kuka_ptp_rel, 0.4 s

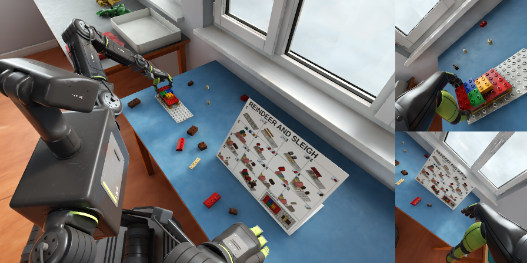R joints 108 72 -69 121 103 -83 19, 380 -243 337, 0 0 -100, 83 56 0, 96, tips 15 -12 123, 21 106 124, 4 106 125, -13 107 122, -28 104 102. L joints 41 123 -95 99 -17 7 128, 190 668 55, 1 0 -100, -87 -49 -1, 57, tips 14 -11 124, 24 -83 125, 6 -83 125, -10 -43 56, -22 -42 51. Torso joints 327. Base. Camera 316 -372 875, 3 66 -75, 100 -8 -2

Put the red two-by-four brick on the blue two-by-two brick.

L: PTP_REL {A1 -0.24, A2 0.23, A3 0.29, A4 0.05, A5 0.06, A6 0.20, A7 0.06}
L: GRIP(65.1)
L: SET_thumb({thumb_x -2.7, thumb_y 36.9, thumb_z 6.8})
L: SET_index({index_x 1.0, index_y -20.2, index_z 1.5})
L: SET_middle({middle_x 0.3, middle_y -19.6, middle_z 3.0})
